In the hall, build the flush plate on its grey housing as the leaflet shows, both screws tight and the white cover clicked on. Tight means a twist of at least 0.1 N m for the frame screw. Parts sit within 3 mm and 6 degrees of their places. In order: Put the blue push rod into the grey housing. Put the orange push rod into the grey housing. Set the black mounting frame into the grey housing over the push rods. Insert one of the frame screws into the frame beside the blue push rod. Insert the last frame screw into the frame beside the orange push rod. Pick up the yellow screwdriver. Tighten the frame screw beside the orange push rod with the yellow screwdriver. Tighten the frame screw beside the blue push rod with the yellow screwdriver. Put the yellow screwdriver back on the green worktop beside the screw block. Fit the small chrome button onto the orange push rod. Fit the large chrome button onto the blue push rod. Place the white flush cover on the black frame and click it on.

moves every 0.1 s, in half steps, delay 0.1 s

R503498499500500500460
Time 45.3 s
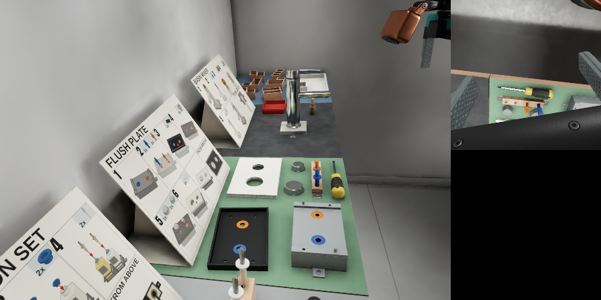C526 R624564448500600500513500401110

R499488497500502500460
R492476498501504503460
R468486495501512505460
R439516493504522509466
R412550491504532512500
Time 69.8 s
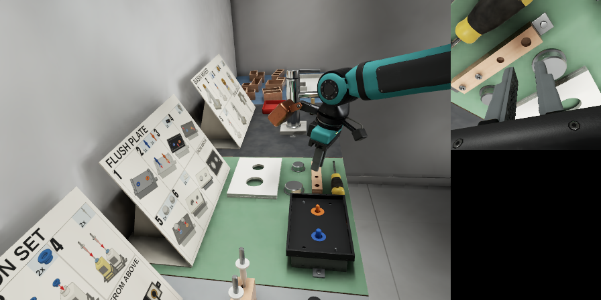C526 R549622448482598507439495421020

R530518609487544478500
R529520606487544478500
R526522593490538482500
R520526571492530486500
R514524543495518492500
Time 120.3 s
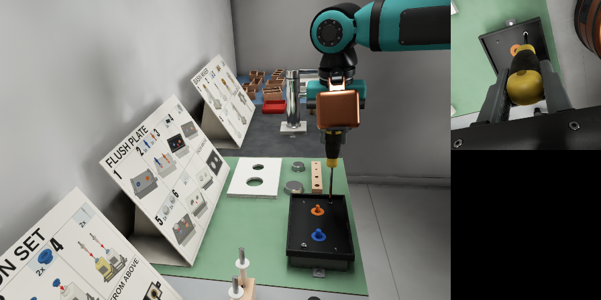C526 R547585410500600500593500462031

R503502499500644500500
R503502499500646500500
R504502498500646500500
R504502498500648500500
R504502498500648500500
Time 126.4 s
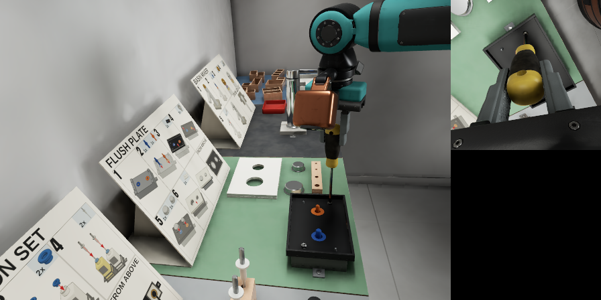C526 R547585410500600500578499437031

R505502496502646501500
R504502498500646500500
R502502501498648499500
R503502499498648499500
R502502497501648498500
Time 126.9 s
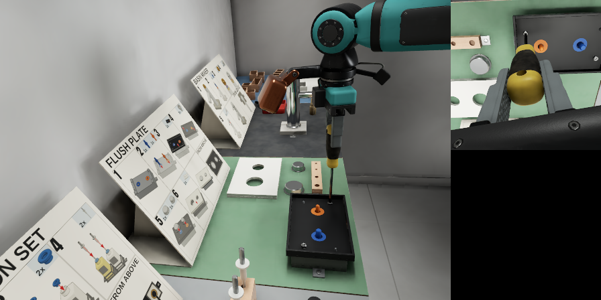C526 R547585411499600500486500401031

R502502497501646498500
R502502497501646498500
R503502499498646499500
R503502499498648499500
R503500499498648499500
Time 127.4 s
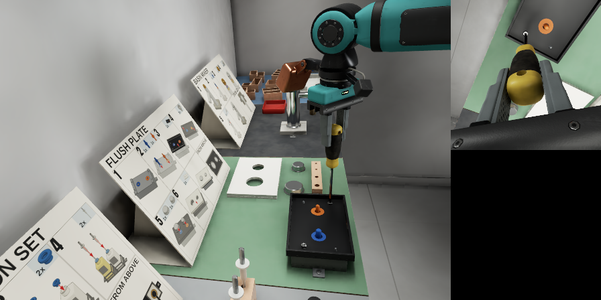C526 R547585411499600500408499462031

R501500498499646497500
R501500498499646497500
R499500497499646497500
R503500499498648499500
R502500497500648500500
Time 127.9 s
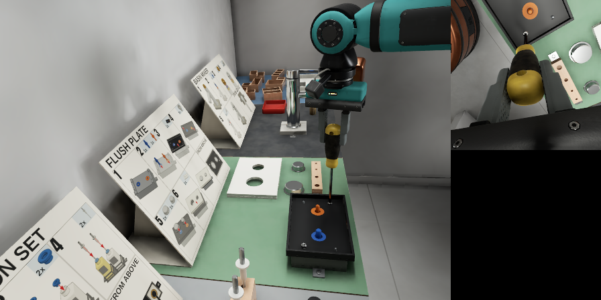C526 R547585411500600500420500560031

R502500497500646500500
R502500497500646500500
R501500498498638499500
R504500500497602501500
hold
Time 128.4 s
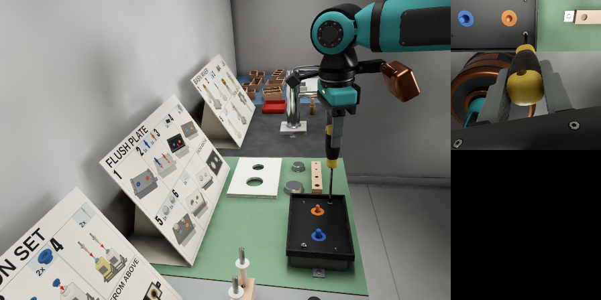C526 R547585410500600501510499599031

hold
hold
hold
hold
R501492498
R502486497500494500500
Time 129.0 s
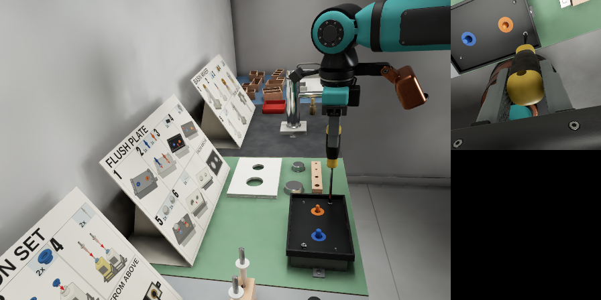C526 R548585411499600500534500594031

R501486498500456500500
R501488498500410500500
R500494500500376500500
R504496498502362501500
R504496498502358501500
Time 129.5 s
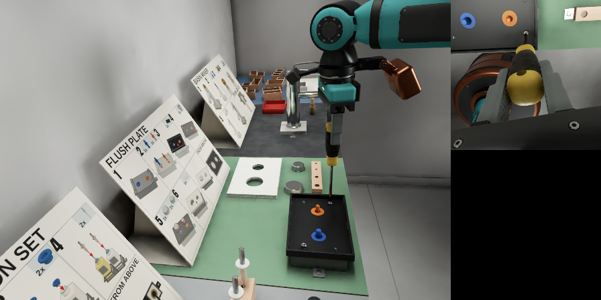C526 R547583411500600499495501600031

R502496497502356501500
R501496498502354501500
R502498497502354501500
R502498497502354501500
R504496498501356503500
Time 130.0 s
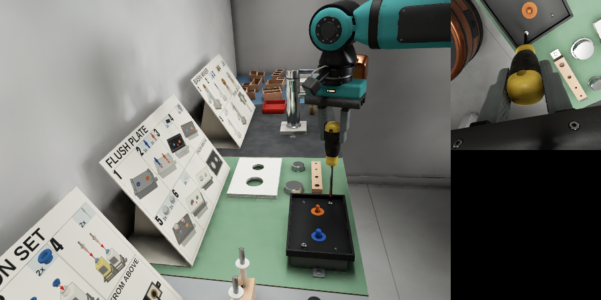C526 R547584411500600500412501548031

R502496501499356502500
R503496499499356502500
R499498497500356500500
R505498496501354503500
R505496496501354503500
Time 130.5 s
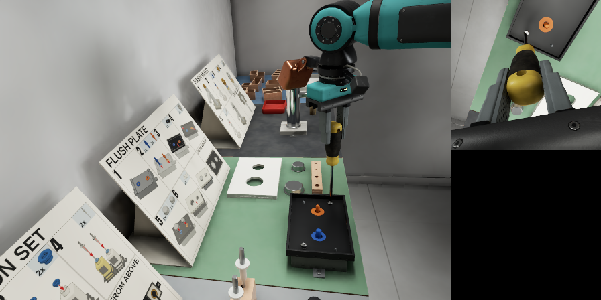C526 R547584411500600500409500458031

R504496498499354502500
R501496498500356500500
R501498498500356500500
R502496497500356500500
R504496498500356500500
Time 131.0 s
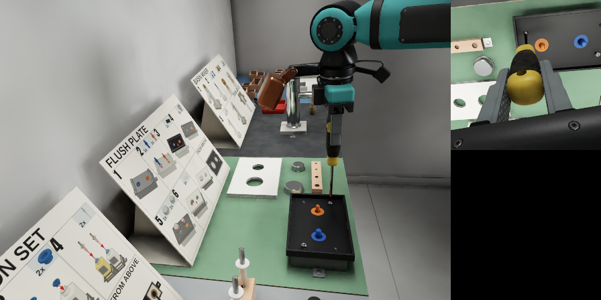C526 R547584410500600500500500400031

R504496498500356500500
R502498501498354499500
R502496501498354499500
R502498501498362499500
R504504498500402500500
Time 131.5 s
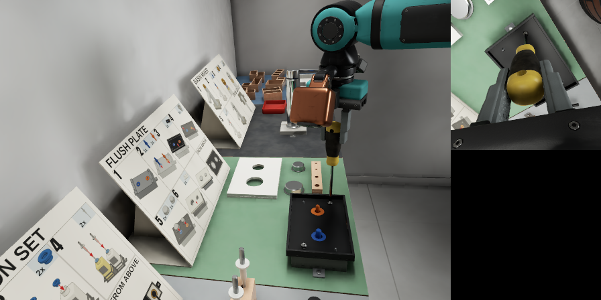C526 R547584410500600500586500450031

R504512498500454500500
R504510498500524500500
R501506498500580500500
R503504499498618499500
R503502499498634499500
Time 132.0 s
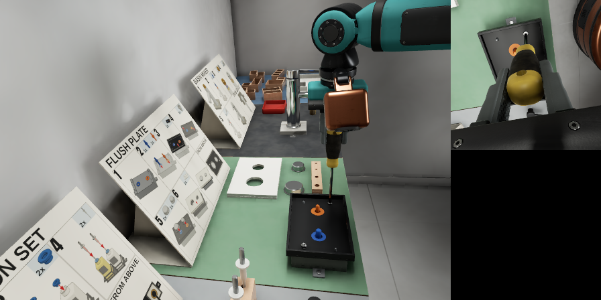C526 R548585410499600500596501472031

R504502498500638500500
R500502496501638498500
R500502496501640498500
R503502499498640499500
R504502498500640500500
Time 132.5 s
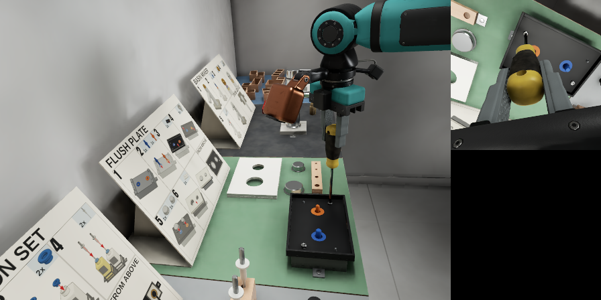C526 R547585410500600500532500405031

R504502498500640500500
R500502496501640498500
R503502499498640499500
R503502499498638499500
R503502499498638499500
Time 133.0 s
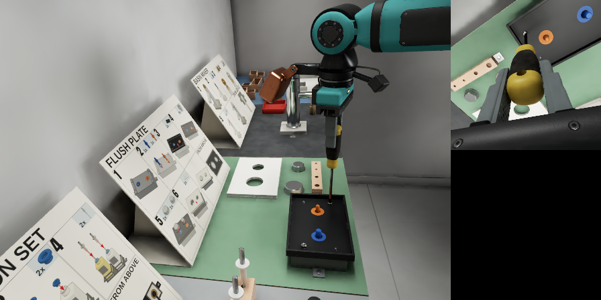C526 R547585410500600500439500421031

R501502498499640497500
R501500498499640497500
R503500499498640499500
R504500498500632500500
R504500498500596500500
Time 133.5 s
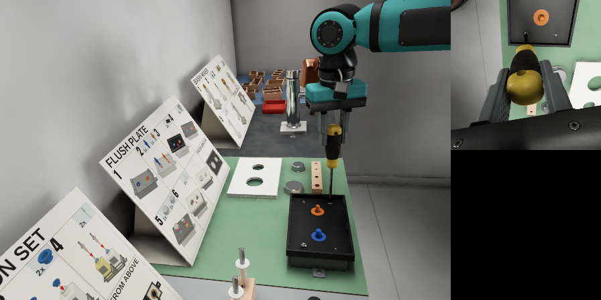C526 R547585411500600500400500497031

hold
hold
R501500498498508499500
hold
hold
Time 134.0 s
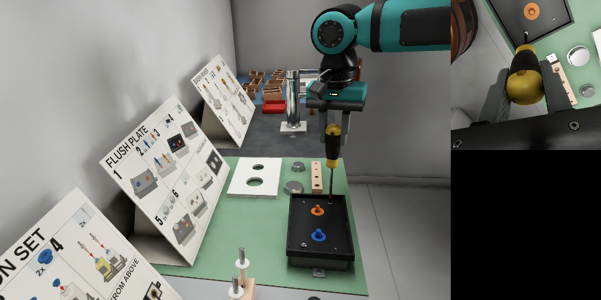C526 R547585411500600500411500546031

R503500499
R502500497500524500500
R502500497500566500500
R504500498500608500500
R503500499498632499500
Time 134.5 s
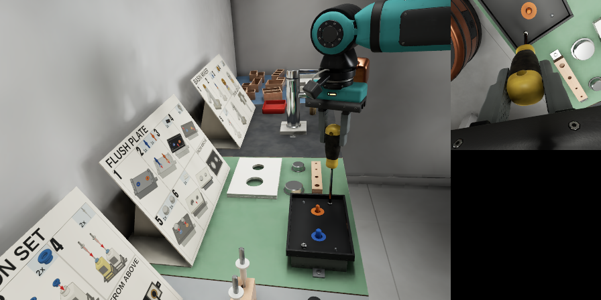C526 R547585410500600500422499563031

R502500501498618499500
R503500499498576499500
hold
R504500498500514500500
hold
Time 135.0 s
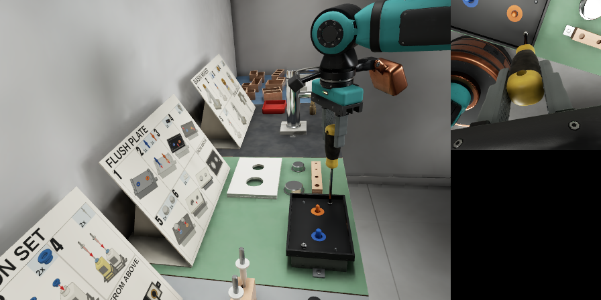C526 R547585411500600500470500595031

hold
R501480498
R500460493500502500500
R488446477500490500500
R475434457500476500500
R464452441500462500500
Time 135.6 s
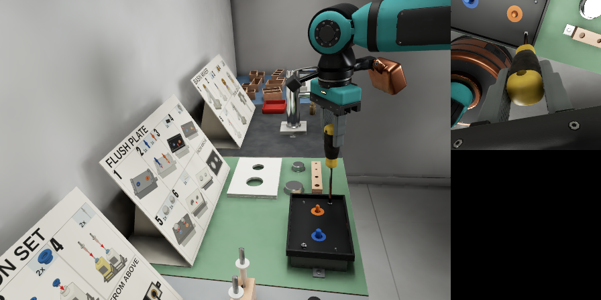C526 R547583410500600500470500595031

R457484436500454500500
R458494435499452502500
R459494433499450502500
R457496432499452502500
R454496430500450500500
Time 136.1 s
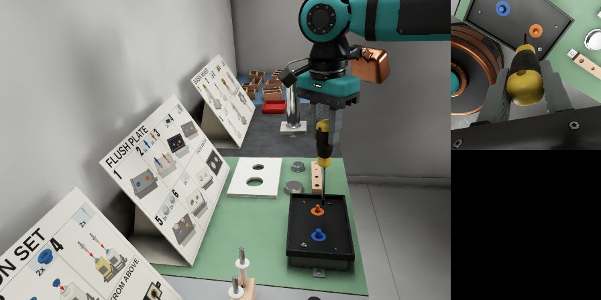C526 R539577398500600500443500582031

R454496430500452500500
R457496432499452502500
R459496433499452502500
R461498437499454502500
R467506447500462500500
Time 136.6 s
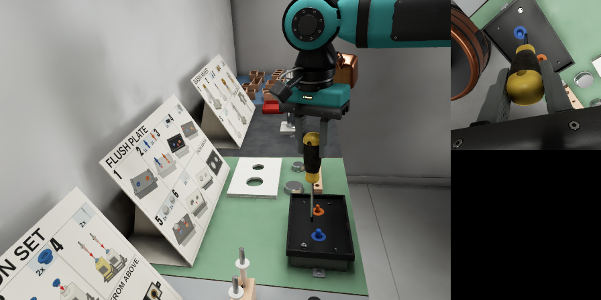C526 R529577384500600500418500558031

R476514462500466500500
R489514479499442502500
R497508489499406502500
R502500497499378502500
R501498498500364500500
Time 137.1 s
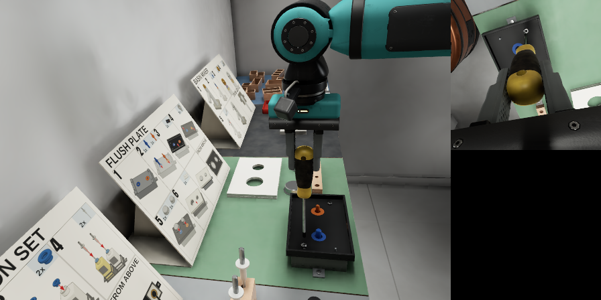C526 R524579377500600500405500530031

R501496498500362500500
R503496499499360502500
R503496499499360502500
R503496499499360502500
R501496498499360502500
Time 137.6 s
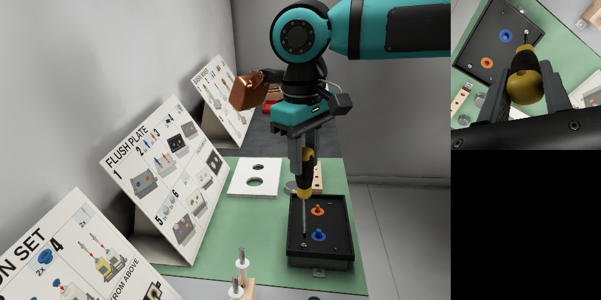C526 R524579377501600500427500431031

R504496498499360502500
R504496498499358502500
R505498499499358502500
R504498498499360502500
R502498497500360500500
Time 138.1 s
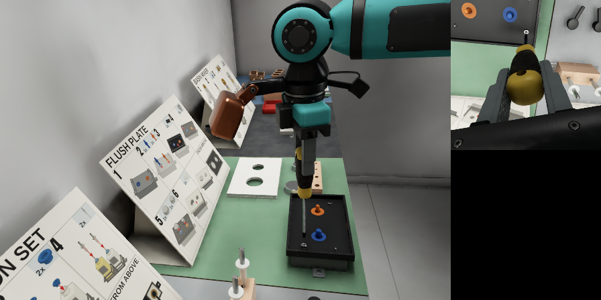C526 R524579377500600500519500402031

R502496497500360500500
R501496498500360500500
R503496499500360500500
R503496499500360500500
R503498499500360500500
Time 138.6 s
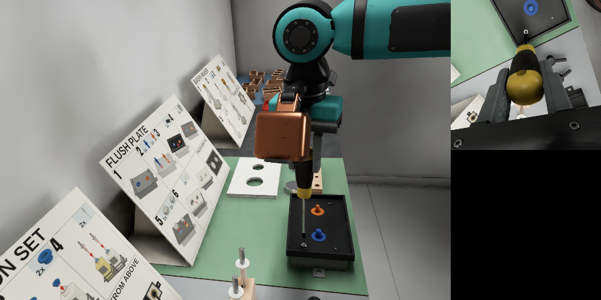C526 R524579377500600500593500463031

R503498499500360500500
R501498498501358498500
R501496498501366498500
R499496497501404498500
R503496499500448500500
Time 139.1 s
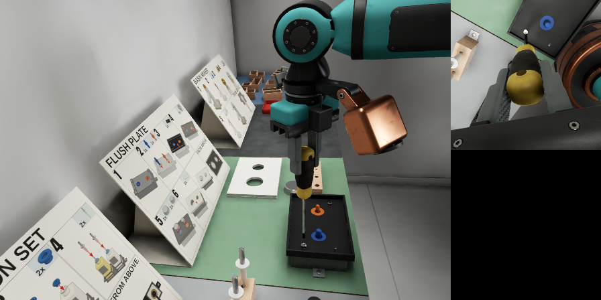C526 R524579377500600500581500559031

hold
hold
R503496499500498500500
hold
hold
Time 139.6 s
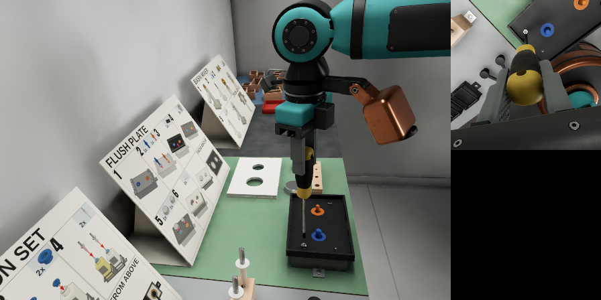C526 R524579377500600500566500575031

hold
R503506495502498501500
R503514495502496501500
R503520495
R501520498500496500500
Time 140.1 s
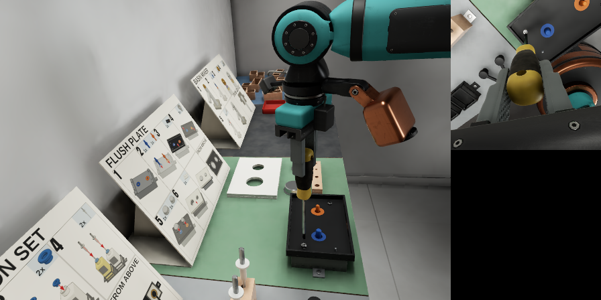C526 R524580377500600500565500576031

R501518498
R501514498
R504508498
hold
hold
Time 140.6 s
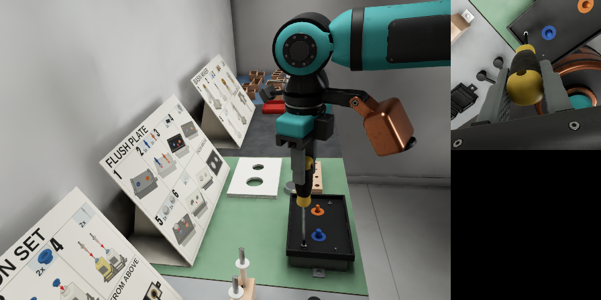C526 R524584376500600500563500577031

hold
R502504501498546499500
R502504501498590499500
R503504499498626499500
R502502497501638498500
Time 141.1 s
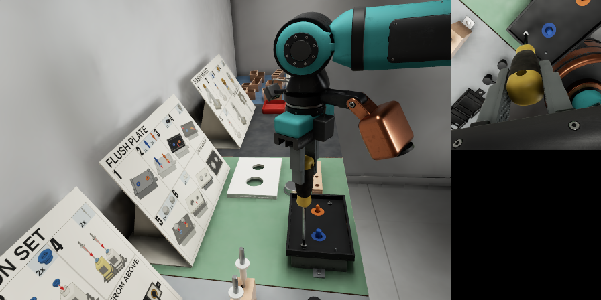C526 R524584377499600500577501564031

R502502497501642498500
R504502498500642500500
R504502498500642500500
R504500498500642500500
R504500498500644500500
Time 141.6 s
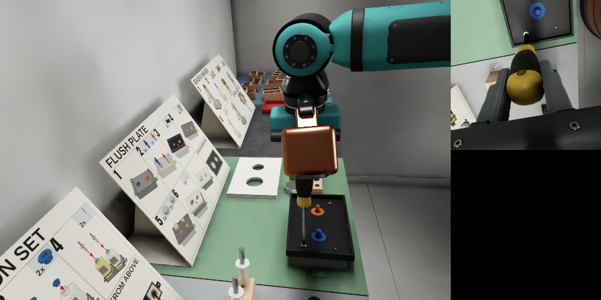C526 R524584376500600500595500470031

R502500501498644499500
R502500501498642499500
R504500498500642500500
R502500497501642498500
R501500498501644498500
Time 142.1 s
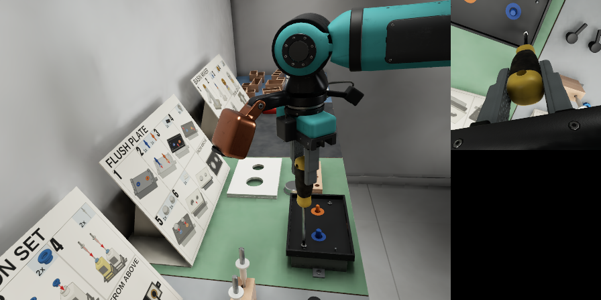C526 R524584377500600499525499403031

R504500498500642500500
R504500498500642500500
R505500496502642501500
R502500497501644498500
R500500500499644497500
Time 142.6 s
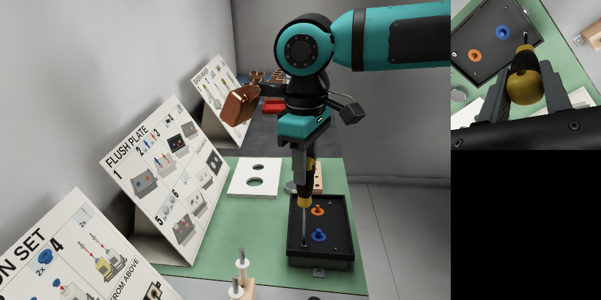C526 R524584377499600500439499421031

R500500500499642497500
R504500498500642500500
R505500499500642500500
R502500497501644498500
R501500498499642497500
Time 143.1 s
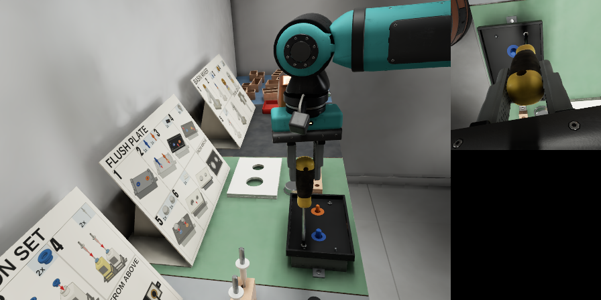C526 R524584376499600500402499520031

R499500497499642497500
R503500499498642499500
R503500499498642499500
R503500499498634499500
R503500499498596499500
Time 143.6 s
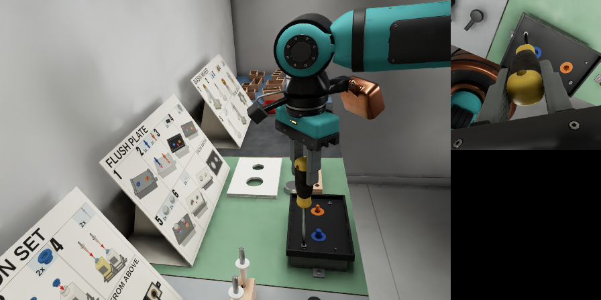C526 R524584376499600500465500594031

R504500498500554500500
hold
hold
hold
hold
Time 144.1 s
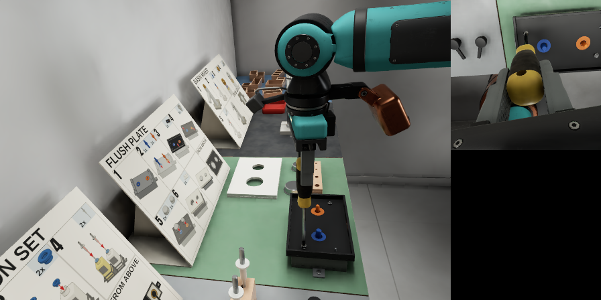C526 R524584376499600500508500600031

R502492497
R498486499499492497500
R498486499499452497500
R501488498500408500500
R502494497500374500500
R505496496502362501500
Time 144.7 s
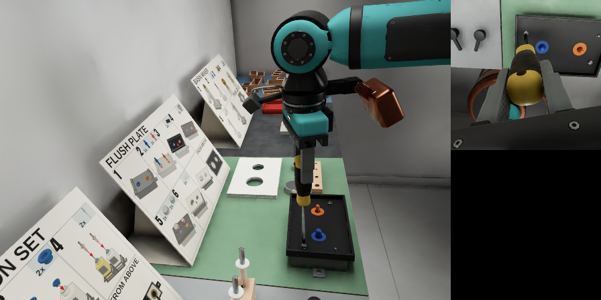C526 R524583376500600500487500599031

R504496498502358501500
R504498498502356501500
R504496498502356501500
R502496497502356501500
R502496501499356502500
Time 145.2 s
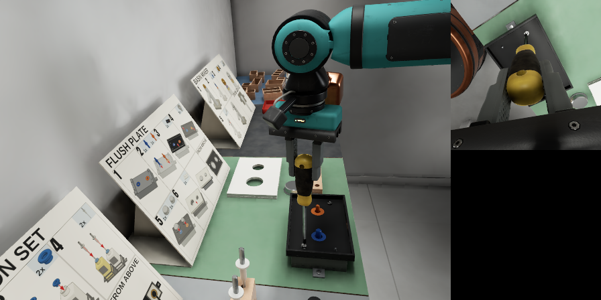C526 R524583376500600500409500541031

R504496500499354502500
R504498500499354502500
R503496495502356501500
R502496497502356501500
R501496498500356500500
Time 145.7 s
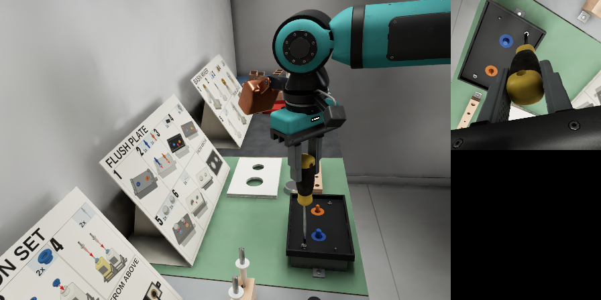C526 R524583376500600500418500443031

R503498499500354500500
R502498504497354501500
R504498500499356502500
R502496497500356500500
R502496497500356500500
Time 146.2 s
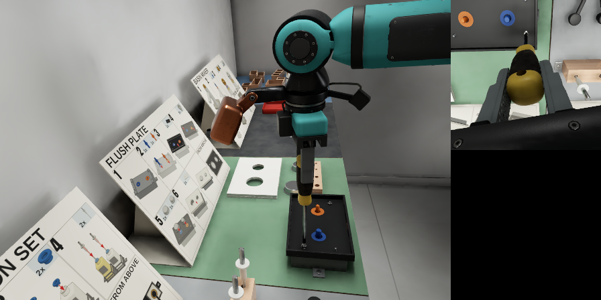C526 R524583377500600500507500400031

R501496498500354500500
R501496503498354499500
R501496503498356499500
R503496499500356500500
R502498497500364500500
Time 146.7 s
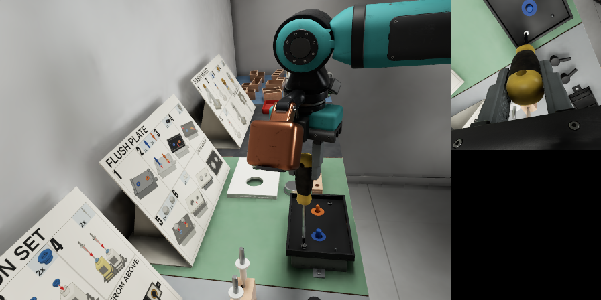C526 R524583377499600500585501447031

R500506496501400498500
R500512496501452498500
R501512498501526498500
R503506499500586500500
R503504499500624500500
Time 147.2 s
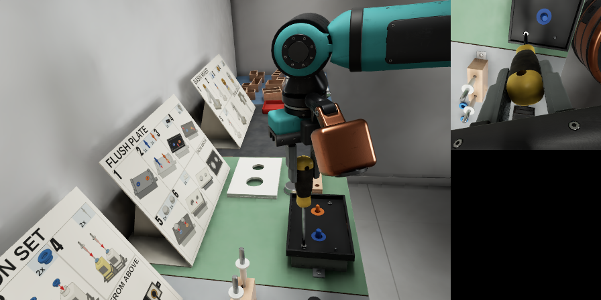C526 R524584376500600500599500512031

R503502499500640500500
R503502499500646500500
R503502499500646500500
R504502498500646500500
R505502499500646500500
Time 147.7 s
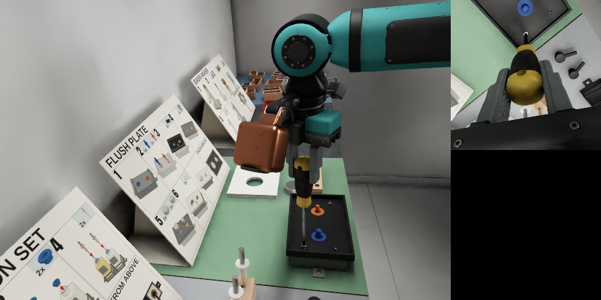C526 R524584377500600500568500427031

R506502494502648501500
R505502499500648500500
R502502497501646498500
R501502498499646497500
R501502494501646498500
